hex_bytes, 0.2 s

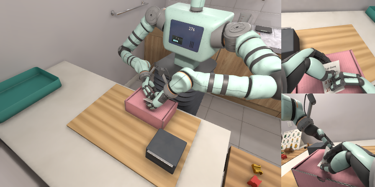R 85 500 540, 65 48 -59, -56 -22 -80, 13, tips 13 26 105, 18 52 105, 3 53 105. L 53 481 491, -35 63 70, 43 -55 72, 15, tips 12 -27 104, 18 -56 105, 4 -52 105. Base. Camera 600, 1 67 74, 100 -2 0

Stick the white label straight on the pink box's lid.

800800800800800800D3A80080080080080080081080080C800800800800800800D2B800800800804823807800800800800800800
